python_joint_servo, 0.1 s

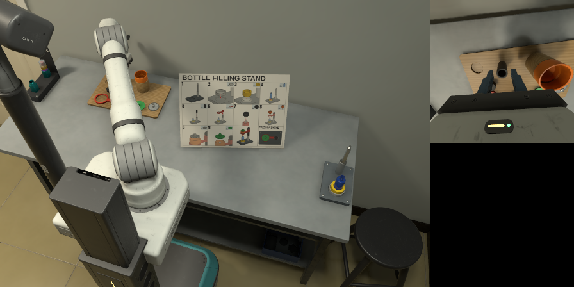R joints -34 65 61 0 54 32, 644 388 71, 0 0 -100, 2 -100 0, 39. Torso joints 579. Base. Camera -490 -409 1246, 59 19 -78, 31 -95 1
arm.servo_j([-0.585, 1.139, 1.061, 0.006, 0.941, 0.558])
arm.gripper.move(0.039)
torso.move(0.579)
base.move(0.000, 0.000, 0.000)

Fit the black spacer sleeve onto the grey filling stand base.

arm.servo_j([-0.585, 1.165, 1.051, 0.006, 0.923, 0.559])
